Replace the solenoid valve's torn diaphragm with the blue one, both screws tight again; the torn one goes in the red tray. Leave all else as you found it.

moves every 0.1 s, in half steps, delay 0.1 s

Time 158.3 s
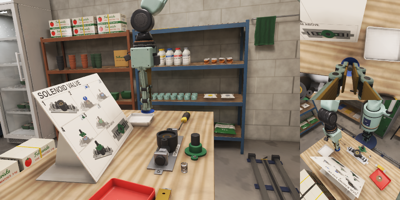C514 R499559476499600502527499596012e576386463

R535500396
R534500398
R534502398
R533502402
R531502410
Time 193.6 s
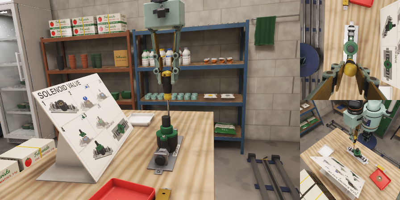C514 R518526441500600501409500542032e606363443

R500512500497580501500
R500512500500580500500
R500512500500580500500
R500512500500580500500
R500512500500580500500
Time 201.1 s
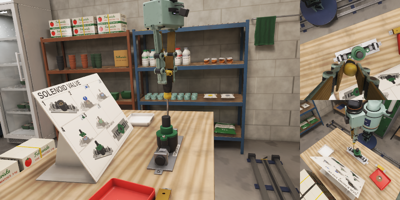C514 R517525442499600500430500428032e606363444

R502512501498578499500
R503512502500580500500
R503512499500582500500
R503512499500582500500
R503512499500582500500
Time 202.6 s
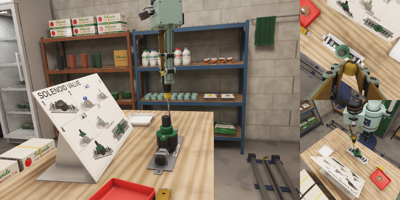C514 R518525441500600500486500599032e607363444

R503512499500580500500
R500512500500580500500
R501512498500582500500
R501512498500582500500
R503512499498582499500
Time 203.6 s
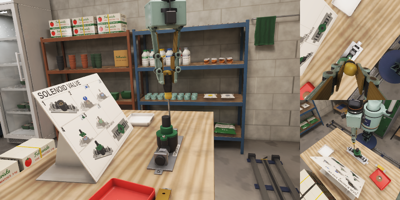C514 R518526441500600501599500516032e607363443

R499512497499580502500
R498512499499582502500
R498512499499582502500
R500512500499580502500
R498512499499580502500
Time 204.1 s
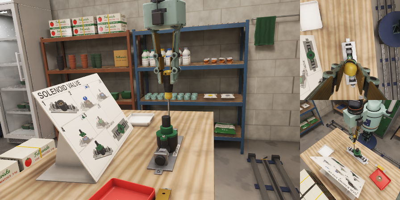C514 R518526441501600500582500443032e606363443

R498512499499578502500
R498512499499572502500
R500512500501550503500
R500512500501522503500
hold
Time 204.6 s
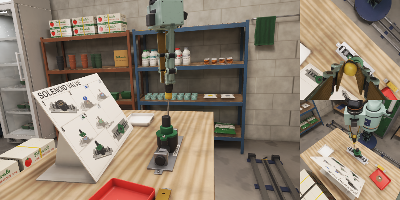C514 R518526441500600500531500405032e606363444

R499512502500500500500
hold
R500512500
R500506500
R502496501
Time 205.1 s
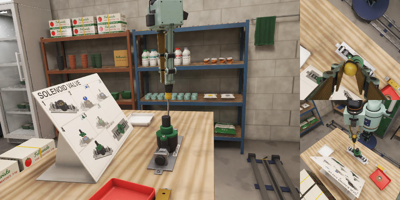C514 R518526441500600499529499404032e606363444

R503492502502478501500
R502492501502446501500
R500498500500426500500
R500500500499420497500
R500500500500420500500
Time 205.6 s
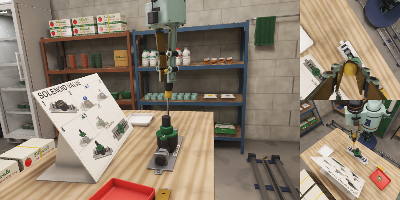C514 R518524441500600500560500420032e608363444

R499500502500420500500
R500500500500420500500
R500500500500418500500
R500500500500418500500
R500500500500420500500
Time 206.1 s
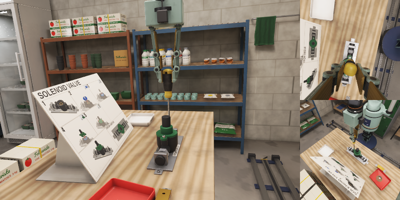C514 R518525441500600500599500486032e607363444

R500500500500420500500
R500500500500420500500
R498500499500420500500
R498500499500420500500
R500500500500418500500
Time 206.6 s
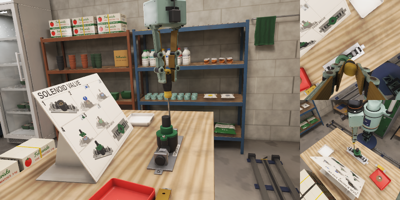C514 R518525441500600500581500559032e607363444

R500500500500418500500
R500500500500420500500
R500500500500420500500
R500500500500418500500
R500500500500418500500
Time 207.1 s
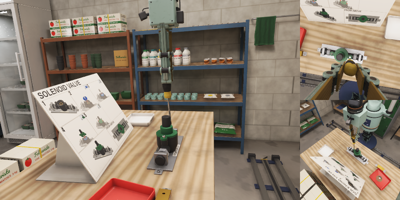C514 R518525441500600500516500599032e607363444

R500500500500420500500
R500500500500420500500
R500500500500420500500
R500500500500420500500
R500500500499418502500
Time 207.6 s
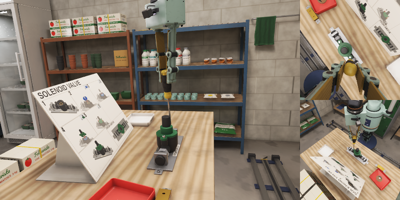C514 R518525441500600500442500581032e607363444

R500500500499418502500
R500500500502420501500
R500502500502420501500
R501502498500422500500
R502500501500426500500
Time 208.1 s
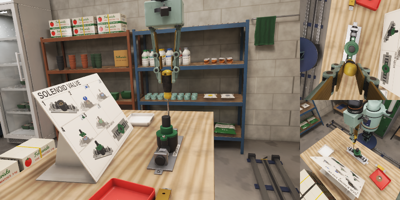C514 R518525441499600500401499516032e607363444

R500500500500438500500
R500500500500464500500
R500500500500488500500
hold
R500500500500500500500
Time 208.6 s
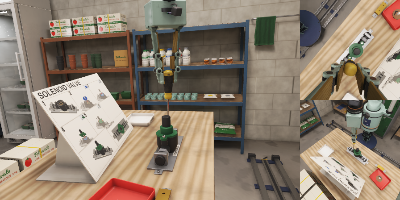C514 R518525441500600500404500471032e607363444

hold
R502500497
R504502493
R503504492
R501508496500506500500
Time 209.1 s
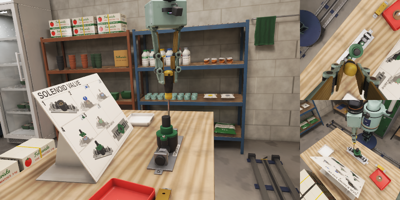C514 R518526440500600500404500471032e607363443

R498510499498534499500
R497512501498564499500
R496512502498580499500
R499512502500582500500
R499512502500582500500
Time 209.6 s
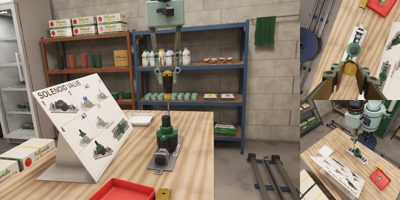C514 R518526440500600500401500512032e606363443

R499512502500582500500
R498512503501582498500
R498512503501582498500
R501512503500582500500
R502512504500582500500
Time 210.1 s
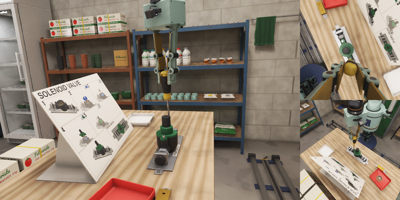C514 R517526440500600500438500578032e606364443

R502512504501582498500
R501514503501584498500
R502514501501584498500
R503514502501582498500
R503514502499582497500
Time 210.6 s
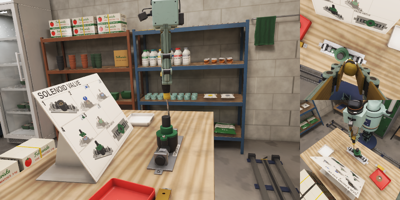C514 R517526441499600500511500599032e607363444

R503514502499582497500
R503514499499582497500
R503514499499582497500
R503514499498582499500
R503514499498582499500
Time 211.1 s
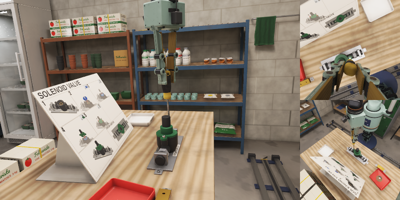C514 R517526441499600501578500563032e606363443

R502514501498582499500
R502514501498582499500
R503514499497582501500
R501514498497582501500
R501514498498582499500
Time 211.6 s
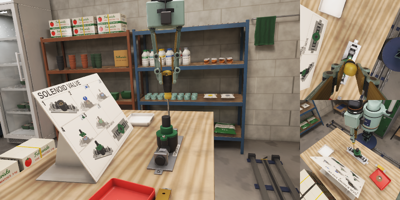C514 R518526442500600501599500490032e607363444

R500514500498582499500
R503514499499582502500
R501514498499584502500
R498514499498580499500
R498514499498572499500
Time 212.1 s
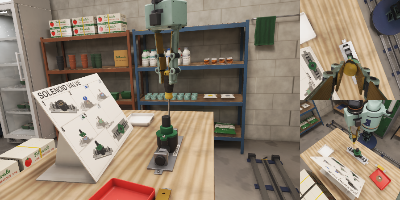C514 R518526441500600500563500423032e607363444

R500514500499554502500
R503514499499526502500
hold
R500514500500502500500
hold
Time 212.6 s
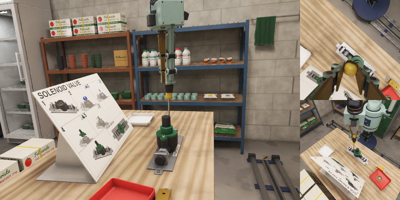C514 R518526441500600500529500404032e607363444

hold
R502504501
R503494502500494500500
R503492502500466500500
R499496502500434500500
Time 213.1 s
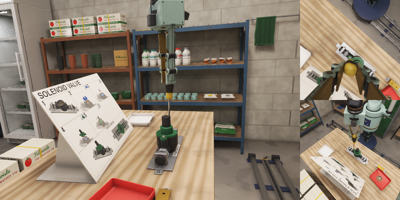C514 R519525441500600500530500405032e608363444

R497500501501420498500
R499500502501420498500
R499500502500420500500
R496500502500420500500
R497500501500420500500
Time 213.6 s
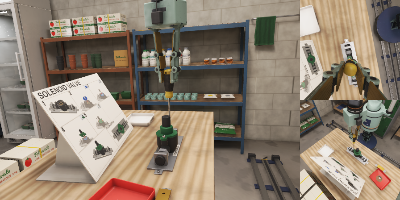C514 R518525442500600500585500448032e607363444

R497500501500420500500
R497500501500420500500
R497500501500420500500
R498500499500420500500
R498498499500420500500
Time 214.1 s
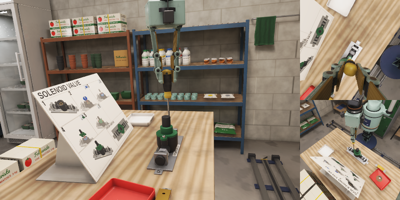C514 R518525442500600500598500522032e607363444

R498498499500420500500
R498500499500418500500
R498500496500418500500
R498500496500420500500
R499500497500420500500
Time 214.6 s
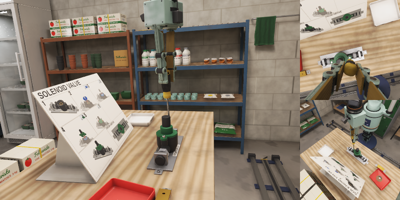C514 R517525441500600500554500584032e607363444

R501502498500420500500
R501500498500420500500
R499500497500420500500
R499500497500420500500
R501502498500420500500
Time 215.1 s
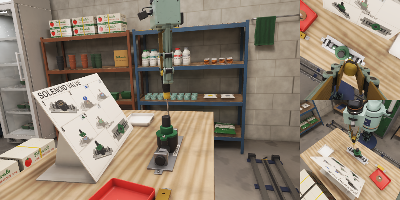C514 R517525441500600500479500598032e606363443

R503500499500418500500
R501500498500420500500
R501500498500420500500
R501502498500420500500
R503502499500426500500
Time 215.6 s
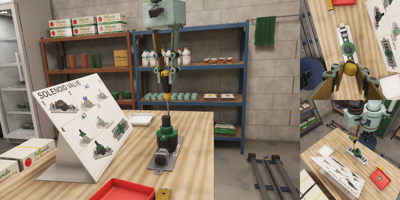C514 R517525440500600500416500555032e606363443

R503500499500438500500
R503500499500464500500
hold
R500500500
R500498500500500500500
